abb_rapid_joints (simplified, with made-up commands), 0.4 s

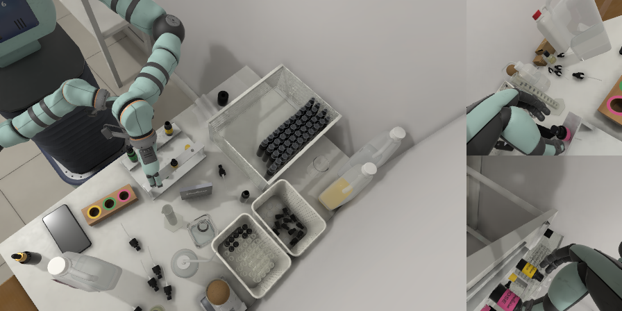R joints 38 4 -64 102 -13 -59 -10, 436 164 75, 95 3 -31, -4 100 0, 54, tips 12 6 104, 20 73 105, 5 73 105. L joints 72 40 -52 90 70 -84 68, 618 81 124, 0 0 -100, -96 29 0, 40, tips 13 -13 104, 20 -66 105, 5 -66 105. Torso joints 186. Base. Camera 917 9 928, -23 32 -92, 66 74 9
T_ROB_R: MoveAbsJ [37.7,4.3,-64.3,102.0,-13.4,-58.9,-9.6], v10, fine, tool0;
T_ROB_R: g_MoveTo 54.2;
T_ROB_R: Set_thumb [12.4,6.0,104.4];
T_ROB_R: Set_index [19.7,72.8,105.4];
T_ROB_R: Set_middle [5.1,72.8,104.9];
T_ROB_L: MoveAbsJ [71.9,40.0,-52.4,90.4,69.9,-84.2,68.1], v10, fine, tool0;
T_ROB_L: g_MoveTo 40.0;
T_ROB_L: Set_thumb [12.9,-13.0,104.4];
T_ROB_L: Set_index [19.7,-65.6,105.1];
T_ROB_L: Set_middle [5.4,-65.6,105.1];
Set_torso [186.1];
Set_base [0.0,0.0,0.0];

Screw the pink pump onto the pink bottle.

T_ROB_R: g_MoveTo 54.3;
T_ROB_R: Set_thumb [12.5,6.4,104.4];
T_ROB_R: Set_index [19.7,72.4,105.4];
T_ROB_R: Set_middle [5.1,72.3,104.9];
T_ROB_L: MoveAbsJ [70.7,39.5,-52.8,89.7,68.1,-82.6,67.5], v40, fine, tool0;
T_ROB_L: g_MoveTo 29.0;
T_ROB_L: Set_thumb [12.9,-19.0,104.4];
T_ROB_L: Set_index [19.7,-60.6,105.1];
T_ROB_L: Set_middle [5.4,-60.6,105.1];
Set_base [0.1,0.1,0.0];
